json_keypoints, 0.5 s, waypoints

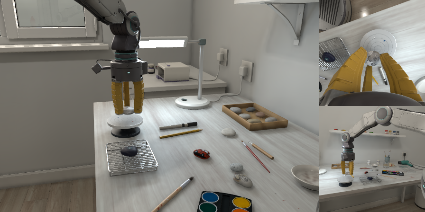R 624 -3 77, 0 0 -100, 72 69 0, 37. Camera 25 -480 338, 81 50 -31, 52 -85 0
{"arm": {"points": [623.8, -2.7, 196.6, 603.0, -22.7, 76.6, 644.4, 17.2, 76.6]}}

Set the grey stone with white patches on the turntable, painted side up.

{"arm": {"points": [632.9, 18.3, 172.5, 614.8, 0.9, 52.4, 651.5, 36.3, 52.6]}}
